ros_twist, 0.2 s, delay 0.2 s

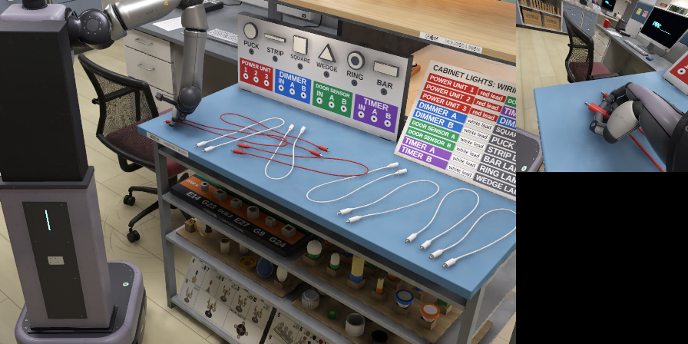R 168 -344 854, 7 45 -89, 99 -14 0, 1, tips 14 28 89, 15 47 92, 6 36 57, -8 34 51. Base. Camera -1674 -581 1796, 85 -2 -52, -2 -100 1

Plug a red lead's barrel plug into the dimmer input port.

twist: {linear: {x: 0.069, y: -0.068, z: 0.078}, angular: {x: 0.00, y: -0.06, z: -0.93}}
gripper: {position: 0.000}
thumb: {thumb_x: 0.000, thumb_y: 0.000, thumb_z: 0.000}
index: {index_x: 0.000, index_y: 0.000, index_z: 0.000}
middle: {middle_x: 0.000, middle_y: 0.000, middle_z: -0.005}
ring: {ring_x: 0.000, ring_y: 0.000, ring_z: -0.005}
cmd_vel: {linear: {x: 0.000, y: 0.000}, angular: {z: 0.00}}
